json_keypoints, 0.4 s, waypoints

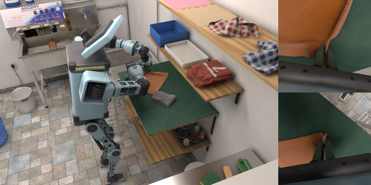R 333 120 900, 8 -7 -99, -75 65 -10, 6. L 499 296 902, 7 -7 -100, -74 67 -9, 8. Base. Camera -31 -1358 2092, 20 75 -64, 95 -30 -5
{"right": {"points": [323.9, 128.4, 1019.2, 343.2, 111.6, 901.3, 323.5, 128.6, 898.5]}, "left": {"points": [490.9, 304.3, 1022.0, 488.5, 305.7, 901.2, 509.1, 287.0, 903.8]}, "base": [0.0, 0.0, 0.000]}

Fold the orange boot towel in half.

{"right": {"points": [326.3, 126.6, 1022.2, 345.7, 109.1, 904.3, 325.6, 126.5, 901.4]}, "left": {"points": [492.8, 304.3, 1019.9, 491.7, 304.9, 899.2, 511.4, 287.1, 901.9]}}
